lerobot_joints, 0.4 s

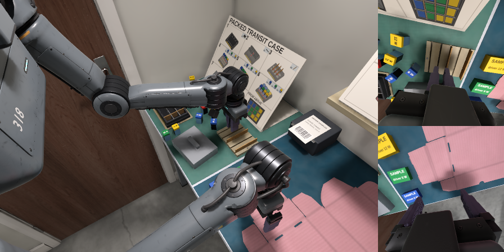R joints -2 -1 -10 103 -5 -102 15, 414 -168 134, 0 0 -100, 0 -100 0, 94. L joints 18 -6 -14 68 30 -87 -9, 519 148 68, -1 0 -100, 11 -99 0, 14. Torso joints 595. Base. Camera 239 -351 739, 15 64 -75, 92 -37 -13
{"right_j1.pos": -1.7, "right_j2.pos": -0.6, "right_j3.pos": -10.2, "right_j4.pos": 103.5, "right_j5.pos": -4.7, "right_j6.pos": -102.0, "right_j7.pos": 14.7, "right_grip.pos": 100, "left_j1.pos": 18.3, "left_j2.pos": -6.3, "left_j3.pos": -13.9, "left_j4.pos": 67.7, "left_j5.pos": 30.4, "left_j6.pos": -87.0, "left_j7.pos": -8.8, "left_grip.pos": 15, "t1.pos": 595.0, "forward.pos": 0.0, "left.pos": 0.0, "turn_left.pos": 0.0}

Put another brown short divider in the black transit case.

{"right_j1.pos": -1.7, "right_j2.pos": -0.7, "right_j3.pos": -10.1, "right_j4.pos": 103.5, "right_j5.pos": -4.7, "right_j6.pos": -102.0, "right_j7.pos": 14.6, "right_grip.pos": 100, "left_j1.pos": 21.4, "left_j2.pos": -9.0, "left_j3.pos": -12.0, "left_j4.pos": 60.0, "left_j5.pos": 28.6, "left_j6.pos": -82.1, "left_j7.pos": -7.6, "left_grip.pos": 15, "t1.pos": 595.0, "forward.pos": 0.0, "left.pos": -0.2, "turn_left.pos": 0.0}
